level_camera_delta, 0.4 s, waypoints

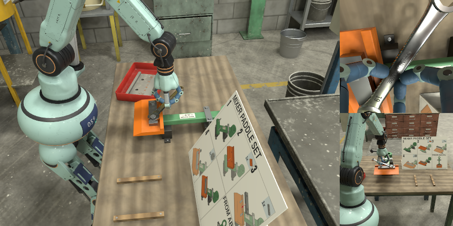R -39 681 910, 0 100 0, 84 0 -54, 14, tips 0 -20 131, 8 10 128, -8 10 128. Base. Camera 783, -3 62 78, 100 4 0

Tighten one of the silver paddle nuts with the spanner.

R508499494500510500486t500514493i492490493m507490493
